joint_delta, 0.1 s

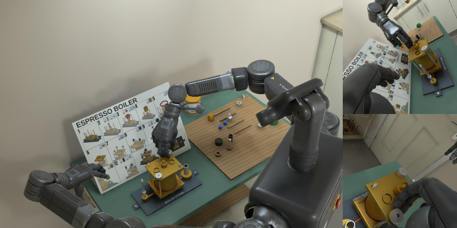R joints 88 38 -94 79 122 -62 -63, 508 -114 156, -1 3 -100, -7 100 3, 26, tips 15 26 124, 24 68 125, 6 67 125, -10 40 66, -21 39 60. L joints 78 22 -44 31 102 -99 -87, 597 194 208, -4 -28 -96, 10 95 -28, 96, tips 15 12 123, 21 -106 124, 4 -106 125, -13 -107 122, -28 -104 102. Torso joints 290. Base. Camera -147 727 1281, 45 -60 -66, -83 -56 -6

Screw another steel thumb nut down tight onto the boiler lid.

R481392543326529267211501t500500500i500500500m500499500r500500499l500500500 L499501500501500500501500 B500500500
